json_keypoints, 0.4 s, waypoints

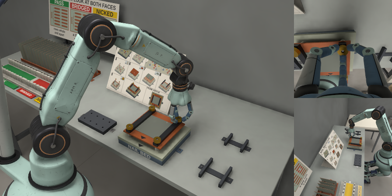R 417 -230 98, -1 0 -100, -55 -83 1, 23, tips 0 -19 145, 17 10 146, -17 9 146. Base. Camera -411 -712 853, 65 51 -56, 60 -80 -4
{"arm": {"points": [418.6, -230.4, 218.2, 429.3, -212.7, 98.0, 405.6, -248.2, 98.3], "thumb": [0.0, -19.3, 145.5], "index": [16.8, 10.0, 145.6], "middle": [-17.0, 9.1, 145.9]}, "base": [0.0, 0.0, 0.000]}

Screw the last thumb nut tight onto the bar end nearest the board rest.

{"arm": {"points": [418.1, -230.9, 219.2, 431.4, -229.7, 99.1, 403.7, -231.3, 99.2], "thumb": [0.0, -5.0, 138.6], "index": [-3.5, -0.5, 133.8], "middle": [1.9, -4.2, 133.8]}, "base": [0.0, 0.1, 0.000]}
